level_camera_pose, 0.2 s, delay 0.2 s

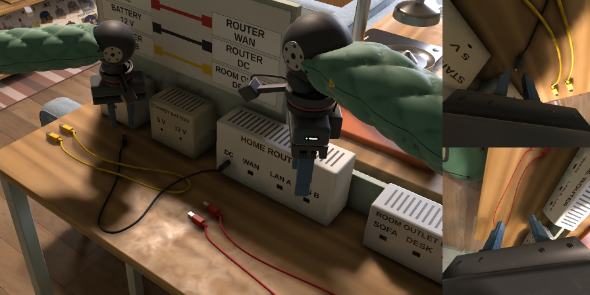R 125 507 619, 0 100 0, 5 0 100, 52. L -215 672 1003, -3 99 14, -98 0 -20, 26. Base. Camera 721, 1 60 80, 100 -1 0
R531627405500600500505500600052 L446668501497599514402500480026 B500500500

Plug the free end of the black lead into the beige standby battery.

L447675498493594533402500478026
